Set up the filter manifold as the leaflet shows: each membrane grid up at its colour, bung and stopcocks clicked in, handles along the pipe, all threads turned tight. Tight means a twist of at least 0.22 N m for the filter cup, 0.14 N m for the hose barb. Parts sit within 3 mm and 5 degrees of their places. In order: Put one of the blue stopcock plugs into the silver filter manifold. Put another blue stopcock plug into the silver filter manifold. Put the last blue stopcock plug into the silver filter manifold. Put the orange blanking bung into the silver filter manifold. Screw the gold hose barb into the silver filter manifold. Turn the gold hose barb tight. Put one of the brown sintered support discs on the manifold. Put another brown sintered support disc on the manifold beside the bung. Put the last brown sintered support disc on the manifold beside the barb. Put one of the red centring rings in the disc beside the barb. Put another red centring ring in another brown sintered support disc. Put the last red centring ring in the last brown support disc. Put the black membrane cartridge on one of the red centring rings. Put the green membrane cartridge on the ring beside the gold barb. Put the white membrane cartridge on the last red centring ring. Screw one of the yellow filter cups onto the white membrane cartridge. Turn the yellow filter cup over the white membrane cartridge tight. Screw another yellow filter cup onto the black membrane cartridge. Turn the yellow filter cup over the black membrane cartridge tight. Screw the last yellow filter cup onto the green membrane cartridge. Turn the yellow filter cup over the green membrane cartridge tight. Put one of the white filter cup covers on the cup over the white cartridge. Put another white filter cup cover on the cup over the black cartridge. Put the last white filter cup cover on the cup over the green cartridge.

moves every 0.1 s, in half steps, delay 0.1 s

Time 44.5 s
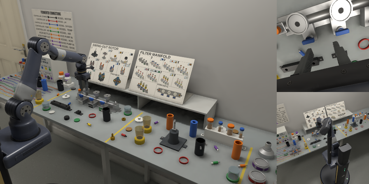C525 R406678641500600501585501447047e365581578

R556496404
R555498405
R555500405
R553500405
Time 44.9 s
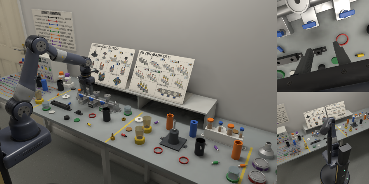C525 R418678620500600501585501447047e368577567

R553498405
R555498405
R555500407
R555500405
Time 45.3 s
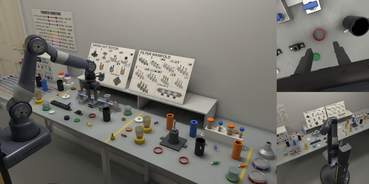C525 R430678599500600501585501447047e370575558

R555498405
R555500405
R553502407
R555504405
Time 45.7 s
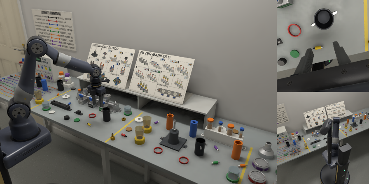C525 R443678578500600501585500447047e375575551

R555506407
R555510407500502500500
R553514407
R552522409
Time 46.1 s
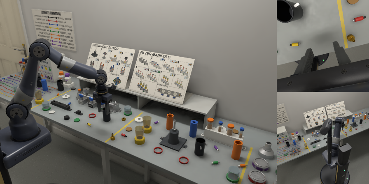C525 R455680557500600502584501446047e382577545

R552532411
R543544425
R533552442
R519546467
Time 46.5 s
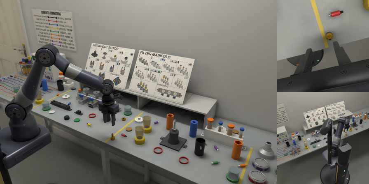C525 R465688539500600501584501446047e392583538

R507534487
R500516498
hold
hold
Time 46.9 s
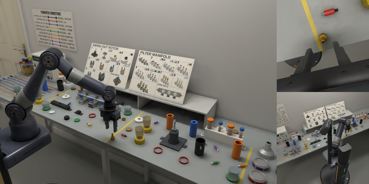C525 R467694536500600501584500446047e397587536

hold
hold
R497500503
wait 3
R502510502
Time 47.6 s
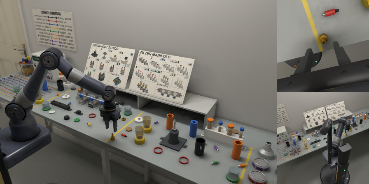C525 R467694537500600501584500446047e397587536

R503522503
R502536500
R502546498500498500500
R500550500
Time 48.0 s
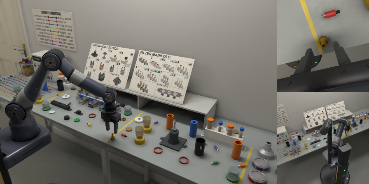C525 R467699537500600501584500446047e400589536

R500546500
R498534500
R498522500
R498512500
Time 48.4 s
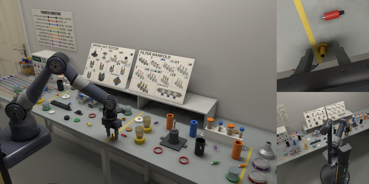C525 R468709537500600501585500447047e405594536

hold
hold
R498498502500500500468
hold
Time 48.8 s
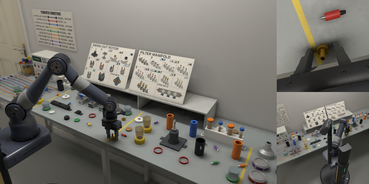C525 R468711537500600501585500447047e405594536

hold
hold
hold
hold
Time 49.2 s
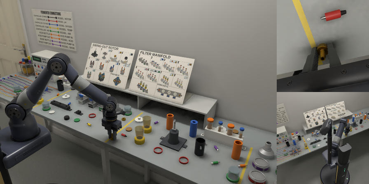C525 R468711537500600501585500447023e405594536

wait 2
R500484500500500500490
R500468500
R498442508500494500500
R498420518500484500500
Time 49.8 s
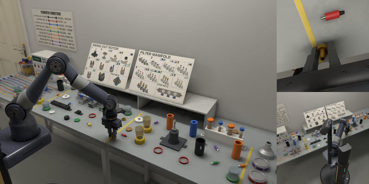C525 R468707537500600501585500447022e404593536

R498410536500470500500
R496412556500454500500
R494426574500438500500
R494444585500430500500
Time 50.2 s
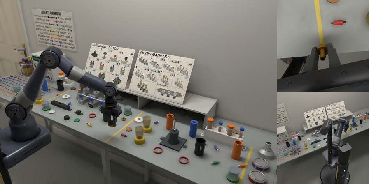C525 R467689545500600501594500467022e395586540

R496462587500428500500
R496472587500426500500
R494482587502426500500
R495488589502426500500
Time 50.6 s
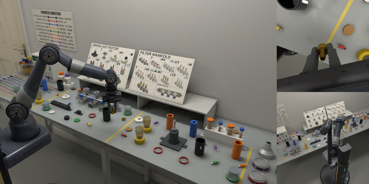C525 R466680564500600500598500522022e392584548

R495494589500424500500
R494498587500426500500
R494500587502426500500
R496500587502428500500
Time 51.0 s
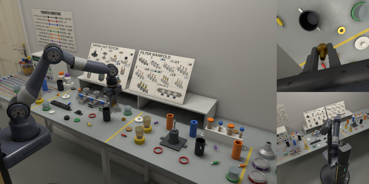C525 R465678584500600500570500572022e393586556

R496502587500428500500
R494506587500426500500
R494510587502426500500
R496512587502426500500
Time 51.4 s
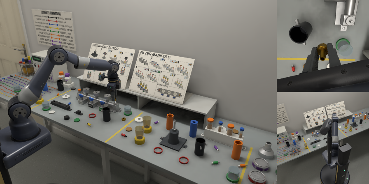C525 R465679604500600499520501598022e395592566

R497520581502432498500
R495526571502440500500
R496528546500460500500
R497524522500480498500
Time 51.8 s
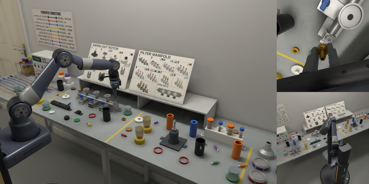C525 R464684622500600500469500595022e397600576

R499512506502492498500
R498502500
hold
hold
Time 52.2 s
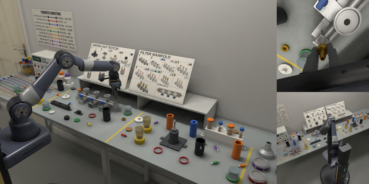C525 R464687625500600500460500591022e398602578

hold
hold
R498498498
R499498496
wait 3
R498506498
R497514497
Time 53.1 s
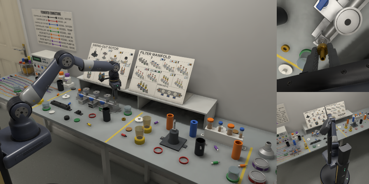C525 R464687625500600500460500592022e398602578

R497518497
R498516500
R498516500
R498516498
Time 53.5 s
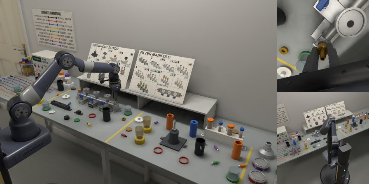C525 R463691625500600500460500592022e399603578

R498514498
R496516499
R496508499
hold
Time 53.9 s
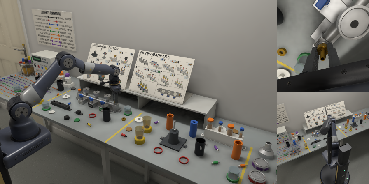C525 R464694624501600500460500592022e399604579

hold
R494506499500544502500
R494506501500586502500
R494506501500600500500
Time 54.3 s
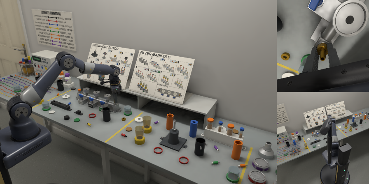C525 R464694624500600500482500598022e399604579

R494504501500602500500
R494504501502604500500
R494504501502606500500
R494504501500602500500
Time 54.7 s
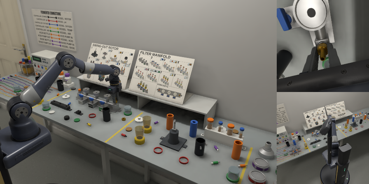C525 R464694624500600500556500583022e399604579

R494504501500604500500
R494504501502604500500
R494504501500604500500
R494504501500604500500
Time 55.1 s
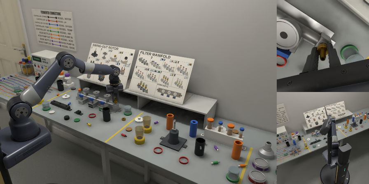C525 R464694624500600500598500518022e399604579

R494504501500602500500
R494504501500604500500
R494504501500604500500
R494504501500602500500
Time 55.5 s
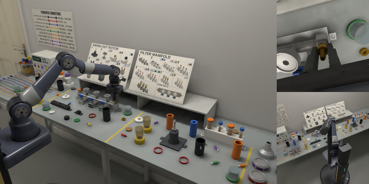C525 R464694624500600500583500444022e400604579

R494504501500602500500
R494504501500602500500
R494504501500604500500
R494504501500606500500
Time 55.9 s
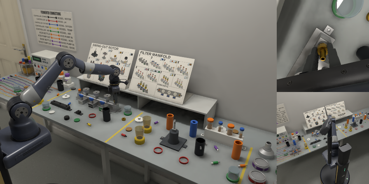C525 R464694624500600501519501402022e400604579

R494504501500604500500
R494504501500604500500
R494504501500604500500
R494504501500604500500
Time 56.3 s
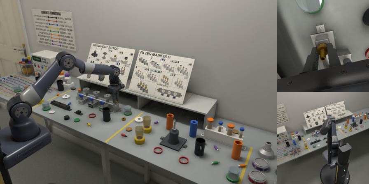C525 R464694624500600501444501417022e400604579

R494504501498604500500
R494504501498604500500
R494504501500602500500
R494504501500606500500
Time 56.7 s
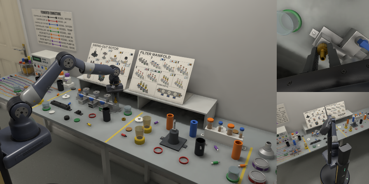C525 R464694624500600500402500481022e399604579

R494502501500604500500
R494502501500602500500
R494502501500596500500
R494502501500562500500
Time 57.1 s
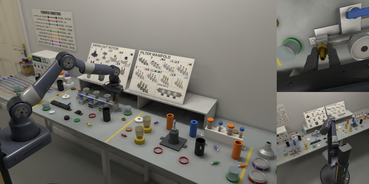C525 R464694624500600500417500555022e400604579

hold
R494502501500504500500
hold
hold
